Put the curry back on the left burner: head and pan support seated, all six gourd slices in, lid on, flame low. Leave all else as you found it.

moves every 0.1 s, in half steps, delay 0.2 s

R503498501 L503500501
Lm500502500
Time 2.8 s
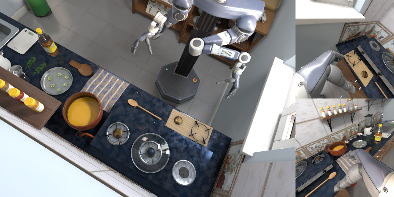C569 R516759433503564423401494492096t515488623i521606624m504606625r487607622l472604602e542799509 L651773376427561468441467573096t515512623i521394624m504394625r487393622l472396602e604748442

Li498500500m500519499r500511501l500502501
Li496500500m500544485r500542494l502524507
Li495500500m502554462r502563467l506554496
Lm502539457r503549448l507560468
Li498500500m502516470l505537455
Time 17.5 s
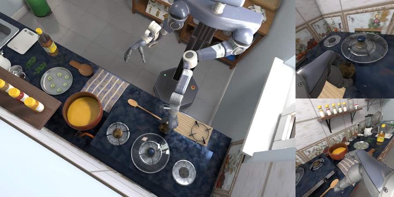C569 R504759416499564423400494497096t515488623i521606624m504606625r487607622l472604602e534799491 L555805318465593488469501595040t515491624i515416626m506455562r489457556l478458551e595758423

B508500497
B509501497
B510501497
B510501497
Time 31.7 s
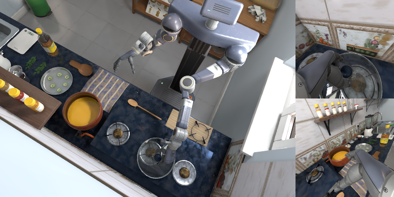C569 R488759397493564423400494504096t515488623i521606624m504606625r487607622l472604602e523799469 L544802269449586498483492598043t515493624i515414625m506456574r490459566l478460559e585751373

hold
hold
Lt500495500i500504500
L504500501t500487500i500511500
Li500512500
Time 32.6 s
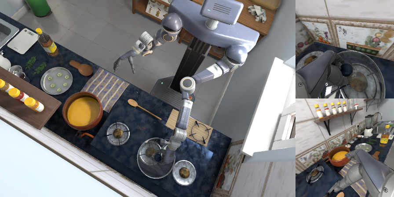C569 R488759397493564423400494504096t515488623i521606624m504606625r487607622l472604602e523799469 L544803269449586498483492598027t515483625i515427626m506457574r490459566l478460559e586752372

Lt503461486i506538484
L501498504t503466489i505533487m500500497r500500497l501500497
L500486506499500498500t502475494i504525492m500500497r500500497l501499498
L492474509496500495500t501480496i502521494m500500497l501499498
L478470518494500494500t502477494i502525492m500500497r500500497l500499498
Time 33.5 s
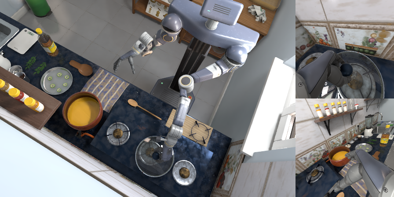C569 R488759397493564423400494504096t515488623i521606624m504606625r487607622l472604602e523799469 L538800274454589495483497598024t515481624i515429625m506456567r490460560l478459554e583752379

L495520510t505464488i504536485m500499498r500499498l500499498e504512499
L503512501t503465488i505535486e504508494
L504500501t505466488m500499499r500499499e503500495
Le501498497
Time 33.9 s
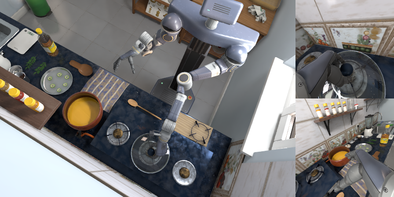C569 R488759397493564423400494504096t515488623i521606624m504606625r487607622l472604602e523799469 L534804278457590492483500598023t514480624i518428625m506456563r490458556l478458551e583755381

Lt506468490i503534487r500499499
L503494503t506469490i503532487
hold
Lt507469491i502532488
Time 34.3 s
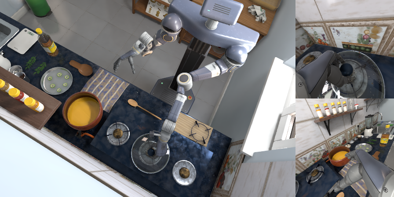C569 R488759397493564423400494504096t515488623i521606624m504606625r487607622l472604602e523799469 L534803278457590492483500599024t514481624i518429625m506455563r490457556l478458551e583755381

L503494503t505470491i504530489
hold
Lt504470492i505529490
Lt503471492i505528491
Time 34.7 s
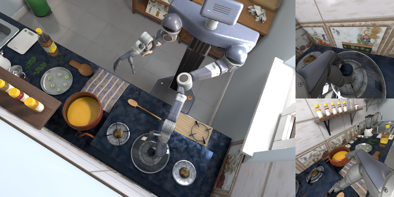C569 R488759397493564423400494504096t515488623i521606624m504606625r487607622l472604602e523799469 L534803278457590492483500599024t517481624i514429625m506455563r490457556l478458551e583755381

Lt503472492i505527491
L504498501t501485498i502514497
Lt500500501i499500500
Lt500501500i499499500
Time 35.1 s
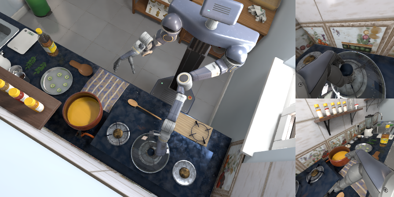C569 R488759397493564423400494504096t515488623i521606624m504606625r487607622l472604602e523799469 L533803278457590492483500598025t517482624i515429625m506455563r490457556l478458551e583755381

Lt502502499i500497500
Lt501503499i500497500
Lt500506500i500493500m500501503r500501502l500501501
Lt499509500i501488500m500501507r500502506l501503503
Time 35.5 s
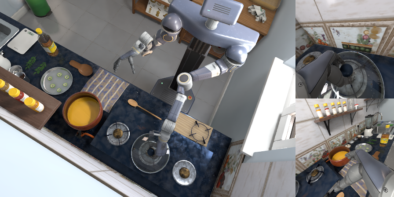C569 R488759397493564423400494504096t515488623i521606624m504606625r487607622l472604602e523799469 L534803278456590492483500598030t517485624i514425625m506455563r490457556l478458551e583755381

Lt499506500i501491500m500502507r500502506l500501504
Lt499502500i501496500m500500506r500503504l500501503
Lm500500505r500501504l500499504
L503486503t499499500r500499503l501501504
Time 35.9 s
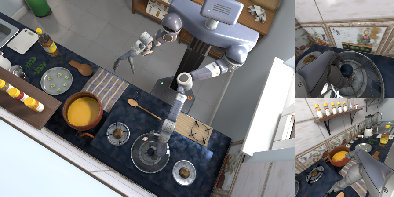C569 R488759397493564423400494504096t515488623i521606624m504606625r487607622l472604602e523799469 L534803278457590492483500598042t516493624i515414625m506457570r490459561l478460554e583755381

L503462503r500499503l501501504
L503438501
L504426501e492464501
L505440503e492466501
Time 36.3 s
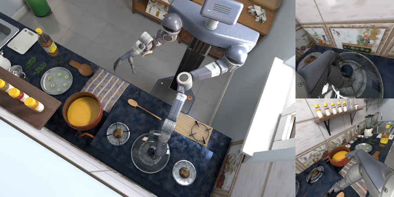C569 R488759397493564423400494504096t515488623i521606624m504606625r487607622l472604602e523799469 L534798278457590492483500598042t515492624i515414625m506457574r490460565l479461559e582752381

L504472501
L503494501
hold
hold
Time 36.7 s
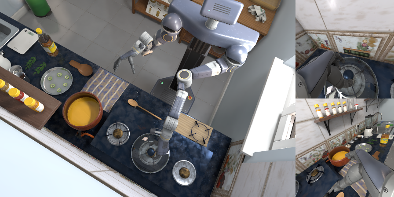C569 R488759398493564423400494504096t515488623i521606624m504606625r487607622l472604602e523799469 L534788278457590492483500598042t515492624i515414625m506457574r490460566l479461559e580748382

Li500499500m500500501
Lt500505501i502494501m499499512
Lt500512501i505489501m498485535
Lt500517499i506483499m499463546
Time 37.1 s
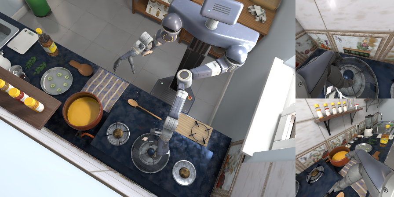C569 R488759397493564423400494504096t515488623i521606624m504606625r487607622l472604602e523799469 L534788278457590492483500599047t515495625i516410626m506457582r490460566l479461559e580747382

Lt500514498i506488498m501443535
Li504493498m502454515
Lm501473502
hold
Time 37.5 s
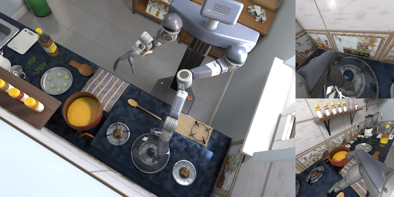C569 R488759397493564423400494504096t515488623i521606624m504606625r487607622l472604602e523799469 L534788278457590492483500598096t515512623i523398626m506400626r490460566l479461559e580748382

hold
L529502512499504498500t500491502i500505500m500508500
L557508521499506496500t500491501i500508500m500512500
L578510527498508494500
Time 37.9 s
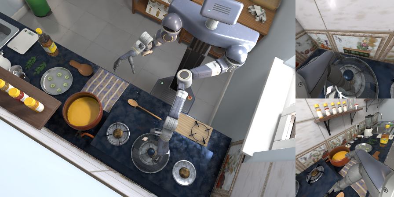C569 R488759397493564423400494504096t515488623i521606624m504606625r487607622l472604602e523799469 L538789280457590493485500599091t515507624i523403627m506399626r490460566l479461559e580748383

L590510530499510492500t500496500
L593512533499510492500t500497500m500502500e495508529
L593514533499510492500t500491501i500501500m500504500l500500499e496506527
L593514533499510492500t500499500i501500500m500501500l500499500
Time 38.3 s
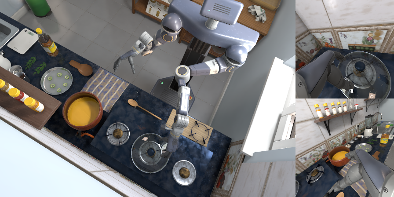C569 R488759398493564423400494504096t515488623i521606624m504606625r487607622l472604602e523799469 L554791285461592495490502600080t515501624i523407626m506406626r490460566l479461559e578750392

L591512534499510492500t500492500i500504500m500504499r500500499l500500499
L590512532499510492500t500503500i500500499m500498500r500500501l500500501
L592514531501510491500i500499500r500500501
L592514531501510491500e505516496
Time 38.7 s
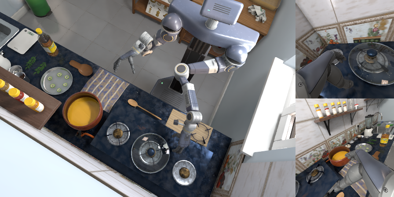C569 R488759397493564423400494504096t515488623i521606624m504606625r487607622l472604602e523799469 L576795294467594497499503600074t515497625i523408625m506408625r490460566l479461559e578754396

L593512533499510492500i500499500e506516494
L593512533500510494500e509520489
L593514533500510494500e513524481
L590512532499510492500e513524477
